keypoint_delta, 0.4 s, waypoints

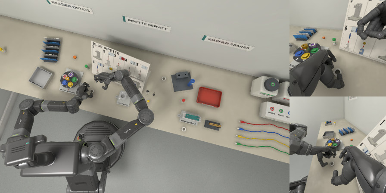R -310 1215 304, -45 74 -49, -74 0 68, 29, tips 16 16 107, 16 77 107, 6 43 74, -10 40 66, -22 39 60. L -396 1313 292, 49 85 22, 39 1 -92, 28, tips 16 -17 107, 16 -77 108, 6 -43 74, -10 -40 66, -21 -39 60. Base. Camera 1357, 0 98 18, 100 0 0

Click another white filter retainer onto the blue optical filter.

R500500500t500500500i500500500m499500500r500500500l500500500 L500521500498501504501501496t500500500i500500500m500500500r500500500l500500500 B500500500
